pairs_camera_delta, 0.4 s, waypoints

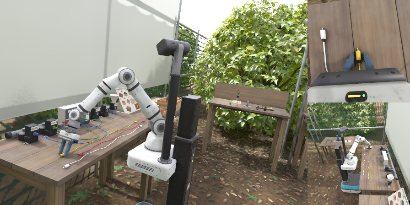R -514 288 1301, -28 94 -20, -90 -18 39, 30. Base. Camera 620, 11 -97 -21

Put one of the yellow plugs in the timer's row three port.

position x=+0 y=+2 z=+0 grip=-30 | base forward=+0 left=+0 turn_left=+0.0
